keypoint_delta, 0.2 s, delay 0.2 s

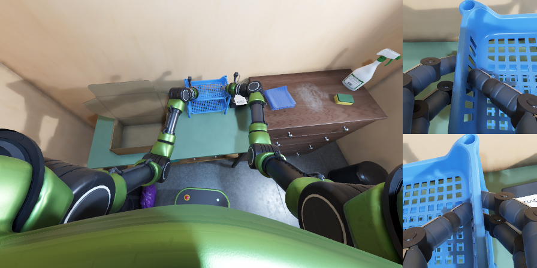R 157 709 668, -18 66 72, 98 14 12, 0, tips 0 -4 144, 12 12 145, -12 8 146. L -86 709 638, -23 65 72, 97 21 12, 0, tips 0 6 144, 12 -18 147, -12 -3 145. Base. Camera 1661, 0 90 44, 100 0 0

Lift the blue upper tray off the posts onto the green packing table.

R510499460499500500499500500t500513494i500493498m500486494 L510500461499500499499500499t500481490i500521491m500512494 B500500500
